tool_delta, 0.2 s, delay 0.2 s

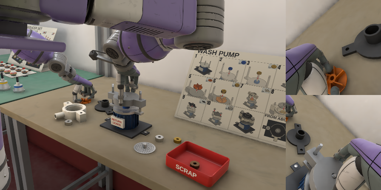R -52 300 824, 0 100 0, 27 0 96, 79, tips 15 0 125, 23 94 127, 6 93 125, -10 43 56. L -252 416 1061, 0 100 1, -72 0 -69, 21, tips 16 -22 106, 17 -72 108, 6 -44 74, -10 -40 67. Base. Camera 416, 1 33 94, 100 -3 0

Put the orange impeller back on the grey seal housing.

R500500510500500500485t499522500i499495501m500483498r500500500 L500500501500500500501t500500501i500500500m499500500r500500499
